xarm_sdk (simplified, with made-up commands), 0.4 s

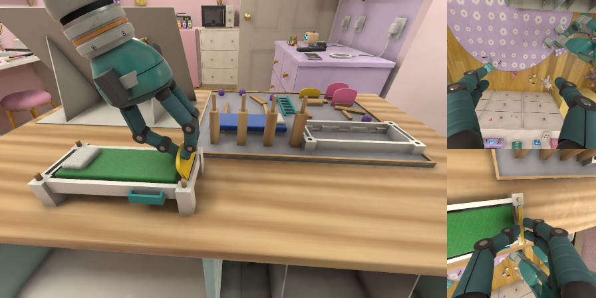R 387 -190 889, -19 -30 -93, -75 -57 34, 1, tips 0 -9 145, 12 9 147, -12 9 146. L 301 389 1097, 0 0 -100, -76 -65 0, 112, tips 0 66 145, 12 -64 147, -12 -64 147. Base. Head -46 35. Camera 170 -63 1057, 57 -59 -57, -72 -70 0
right.set_servo_cartesian([387.3, -190.2, 889.3, 160.1, -7.0, -50.4])
right.set_gripper_position(5)
right.move_thumb(0.0, -8.9, 145.4)
right.move_index(11.5, 8.7, 147.1)
right.move_middle(-11.5, 9.4, 145.9)
left.set_servo_cartesian([300.5, 389.3, 1096.8, 180.0, 0.0, -49.7])
left.set_gripper_position(758)
left.move_thumb(0.0, 65.6, 145.3)
left.move_index(11.5, -63.9, 146.8)
left.move_middle(-11.5, -64.0, 146.8)
base.move(0.0, 0.0, 0.0)
head.move(-45.7, 35.1)

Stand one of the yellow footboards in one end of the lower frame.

right.set_servo_cartesian([386.1, -191.5, 888.7, 166.0, -6.8, -50.6])
right.set_gripper_position(0)
right.move_thumb(0.0, 4.1, 139.1)
right.move_index(11.5, -2.9, 142.2)
right.move_middle(-11.5, -0.4, 141.3)
left.set_servo_cartesian([300.4, 389.2, 1097.0, 180.0, 0.0, -49.7])
left.set_gripper_position(760)
left.move_index(11.5, -64.7, 146.7)
left.move_middle(-11.5, -64.8, 146.6)
base.move(0.1, 0.0, 0.0)
